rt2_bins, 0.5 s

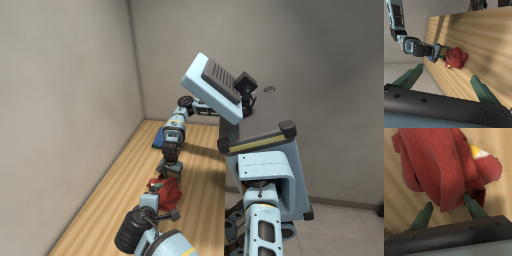R 411 -45 834, 0 0 -100, 97 -26 0, 72. L 375 287 1068, 1 -82 -58, -1 58 -82, 110. Base. Camera 201 704 1650, 12 -84 -54, -99 -14 1

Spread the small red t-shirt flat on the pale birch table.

0 127 129 120 128 130 128 90 128 128 128 128 128 128 0 128 128 128
